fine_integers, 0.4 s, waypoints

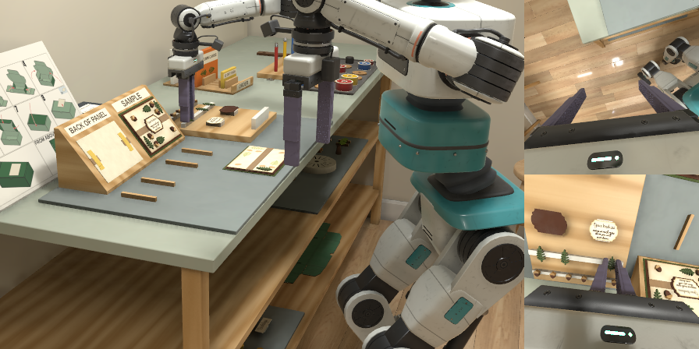R 567 -377 51, 0 0 -100, 44 90 0, 18. L 400 345 206, 0 0 -100, -57 -82 0, 126. Base. Camera 671 1548 626, -15 -92 -36, -99 15 2
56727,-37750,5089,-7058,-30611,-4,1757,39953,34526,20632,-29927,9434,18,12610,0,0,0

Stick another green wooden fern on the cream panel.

54134,-33565,7769,-11633,-29193,-26,1100,39988,34513,20629,-29926,9433,25,12610,1,2,-1
